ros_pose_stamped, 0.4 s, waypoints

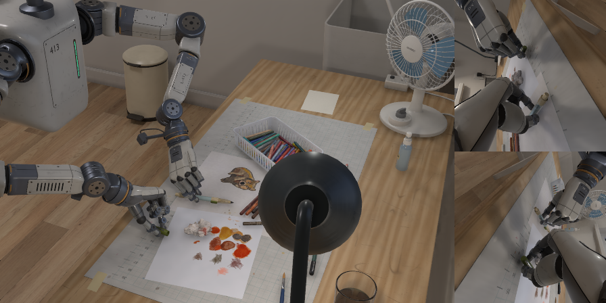R 439 -166 20, 53 -7 -85, 11 99 -2, 1, tips 16 36 124, 16 59 125, 7 45 63, -10 43 56, -22 42 51. L 461 -7 16, 53 12 -84, -22 98 0, 1, tips 15 -36 125, 16 -60 125, 6 -44 66, -10 -42 59, -22 -41 53. Camera 960 -1075 925, -30 78 -55, 93 38 2
right_pose: {position: {x: 0.4390, y: -0.1661, z: 0.0202}, orientation: {x: 0.049, y: 0.960, z: -0.022, w: 0.275}}
right_gripper: {position: 0.0009}
right_thumb: {thumb_x: 0.0160, thumb_y: 0.0362, thumb_z: 0.1237}
right_index: {index_x: 0.0157, index_y: 0.0593, index_z: 0.1248}
right_middle: {middle_x: 0.0066, middle_y: 0.0449, middle_z: 0.0629}
right_ring: {ring_x: -0.0102, ring_y: 0.0431, ring_z: 0.0559}
right_little: {little_x: -0.0216, little_y: 0.0419, little_z: 0.0509}
left_pose: {position: {x: 0.4610, y: -0.0066, z: 0.0157}, orientation: {x: -0.107, y: 0.954, z: 0.030, w: 0.280}}
left_gripper: {position: 0.0010}
left_thumb: {thumb_x: 0.0153, thumb_y: -0.0361, thumb_z: 0.1248}
left_index: {index_x: 0.0158, index_y: -0.0599, index_z: 0.1253}
left_middle: {middle_x: 0.0061, middle_y: -0.0444, middle_z: 0.0660}
left_ring: {ring_x: -0.0096, ring_y: -0.0419, ring_z: 0.0589}
left_little: {little_x: -0.0218, little_y: -0.0408, little_z: 0.0534}

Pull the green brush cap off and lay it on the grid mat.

right_pose: {position: {x: 0.4390, y: -0.1660, z: 0.0105}, orientation: {x: 0.048, y: 0.959, z: -0.023, w: 0.278}}
right_gripper: {position: 0.0000}
right_thumb: {thumb_x: 0.0171, thumb_y: 0.0449, thumb_z: 0.1208}
right_index: {index_x: 0.0168, index_y: 0.0521, index_z: 0.1229}
right_middle: {middle_x: 0.0066, middle_y: 0.0449, middle_z: 0.0628}
right_ring: {ring_x: -0.0103, ring_y: 0.0434, ring_z: 0.0556}
right_little: {little_x: -0.0212, little_y: 0.0419, little_z: 0.0509}
left_pose: {position: {x: 0.4611, y: -0.0064, z: 0.0160}, orientation: {x: -0.107, y: 0.954, z: 0.030, w: 0.280}}
left_gripper: {position: 0.0000}
left_thumb: {thumb_x: 0.0161, thumb_y: -0.0424, thumb_z: 0.1232}
left_index: {index_x: 0.0166, index_y: -0.0542, index_z: 0.1236}
left_middle: {middle_x: 0.0060, middle_y: -0.0445, middle_z: 0.0662}
left_little: {little_x: -0.0215, little_y: -0.0408, little_z: 0.0535}
